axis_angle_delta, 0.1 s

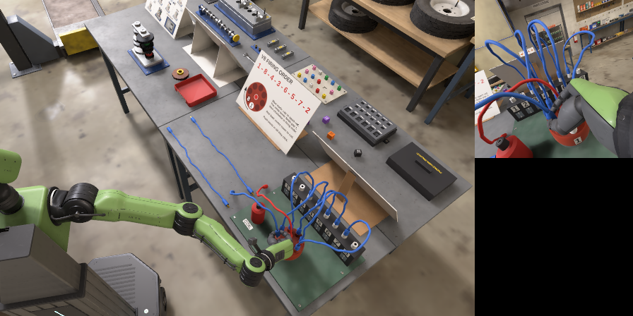R -74 -795 983, 78 -10 -61, -13 -99 0, 5, tips 14 32 124, 17 58 125, 7 46 62, -11 44 55. Base. Camera -529 -569 2113, 58 -10 -81, -17 -99 0

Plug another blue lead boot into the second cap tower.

position: 0.0 0.0 0.0; gripper: 0.0; thumb: 0.4 1.8 -0.6; index: 0.2 -1.6 -0.6; middle: 0.0 0.0 0.0; ring: 0.0 0.0 0.0
